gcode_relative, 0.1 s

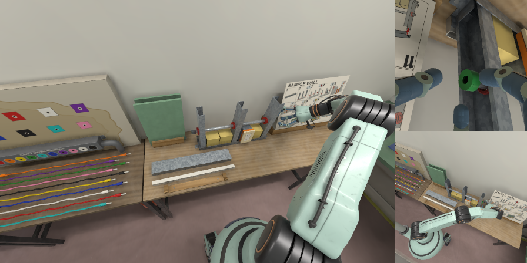R 518 -408 175, 50 47 -72, -27 88 39, 46, tips 0 -31 147, 27 15 146, -26 15 147. Base. Head -12 50. Camera 45 194 759, 63 -13 -77, -21 -98 0

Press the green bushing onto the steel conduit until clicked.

G91 G1 X6.8 Y2.8 Z-4.9 A0.0 B0.0 C0.0 S45.9
